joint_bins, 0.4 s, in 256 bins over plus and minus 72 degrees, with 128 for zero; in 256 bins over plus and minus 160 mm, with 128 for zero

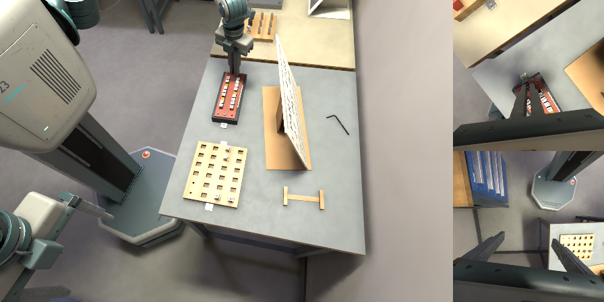R joints 101 57 -77 138 -69 101 -97, 393 -260 1074, 0 0 -100, 0 100 0, 128. L joints 67 84 -82 124 80 -80 -61, 416 466 852, 0 0 -100, 97 -22 0, 9. Torso joints 687. Base. Camera 677 -181 1540, -21 40 -89, 93 37 -5

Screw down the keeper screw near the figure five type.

128 128 128 128 128 128 128 255 126 128 130 128 127 128 44 0 128 128 128 128
